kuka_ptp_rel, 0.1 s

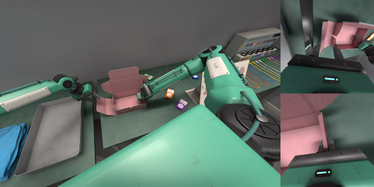R joints 82 52 -122 115 36 -59 101, 530 -284 20, 42 -9 -90, -23 -97 -1, 9. L joints 86 31 -101 95 98 -57 47, 589 42 152, -2 -39 -92, -21 -90 39, 44. Torso joints 680. Base. Head -29 52. Camera 119 -36 685, 54 -30 -78, -48 -88 0

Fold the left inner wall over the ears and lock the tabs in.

R: PTP_REL {A1 -0.19, A2 -0.08, A3 -0.02, A4 -0.16, A5 -0.18, A6 0.10, A7 0.11}
R: GRIP(7.9)
L: PTP_REL {A1 -2.53, A2 1.85, A3 1.44, A4 -2.27, A5 3.15, A6 -0.46, A7 -5.62}
L: GRIP(63.8)
SET_torso({t1 1.7})
